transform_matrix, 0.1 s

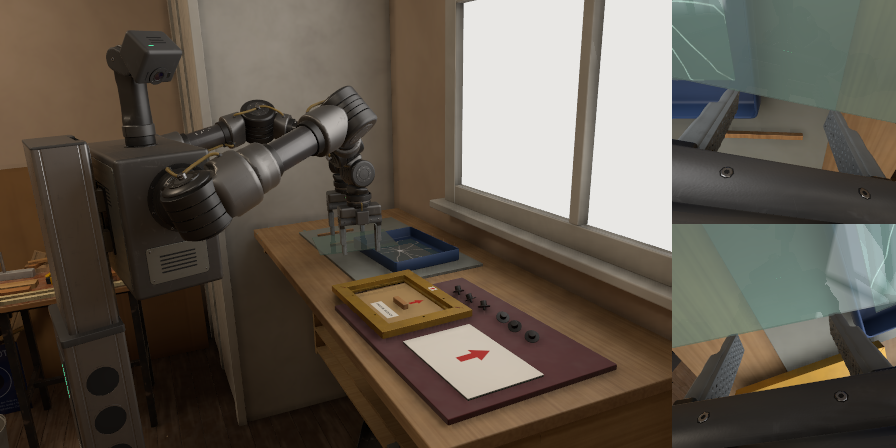R 574 -38 81, 0 -1 -100, 92 -39 0, 80. L 642 127 82, 1 2 -100, -92 39 0, 80. Base. Camera -223 -1173 556, 51 81 -28, 83 -55 -5
right matrix: 0.390 0.921 -0.002 0.574 0.921 -0.390 -0.015 -0.038 -0.015 0.004 -1.000 0.081; gripper: 0.080
left matrix: -0.389 -0.921 0.010 0.642 -0.921 0.389 0.021 0.127 -0.023 -0.001 -1.000 0.082; gripper: 0.080
base: 0.000 0.000 0.000

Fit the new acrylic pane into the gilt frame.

right matrix: 0.388 0.921 0.007 0.574 0.921 -0.388 0.001 -0.034 0.004 0.006 -1.000 0.083
left matrix: -0.394 -0.919 0.004 0.640 -0.919 0.394 0.005 0.122 -0.007 -0.002 -1.000 0.083
base: 0.000 0.000 -0.127
